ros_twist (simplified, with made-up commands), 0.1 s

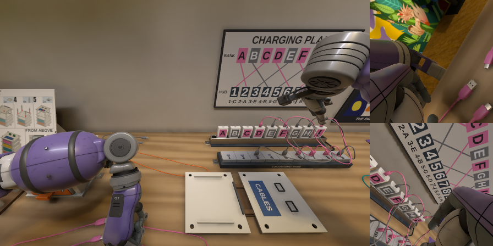R 530 -384 252, -8 -60 -80, 96 -26 10, 13, tips 15 27 124, 16 67 126, 6 43 74, -10 40 66. L 315 109 39, -8 -36 -93, 98 -21 0, 12, tips 17 -28 107, 18 -66 108, 6 -44 74, -10 -40 66. Base. Head 0 33. Camera 200 0 441, 84 0 -54, 0 -100 0

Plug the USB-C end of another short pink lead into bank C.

right_twist: {linear: {x: 0.000, y: 0.000, z: 0.000}, angular: {x: 0.00, y: 0.00, z: 0.00}}
right_gripper: {position: 0.014}
right_thumb: {thumb_x: 0.000, thumb_y: 0.000, thumb_z: 0.000}
right_index: {index_x: 0.000, index_y: 0.000, index_z: 0.000}
right_middle: {middle_x: 0.000, middle_y: 0.000, middle_z: 0.000}
right_ring: {ring_x: 0.000, ring_y: 0.000, ring_z: 0.000}
left_twist: {linear: {x: 0.000, y: 0.020, z: -0.005}, angular: {x: 0.00, y: 0.00, z: 0.00}}
left_gripper: {position: 0.012}
left_thumb: {thumb_x: 0.000, thumb_y: 0.000, thumb_z: 0.000}
left_index: {index_x: 0.000, index_y: 0.000, index_z: 0.000}
left_middle: {middle_x: 0.000, middle_y: 0.000, middle_z: 0.000}
left_ring: {ring_x: 0.000, ring_y: 0.000, ring_z: 0.000}
cmd_vel: {linear: {x: 0.000, y: 0.000}, angular: {z: 0.00}}
head: {pan: 0.00, tilt: 0.00}
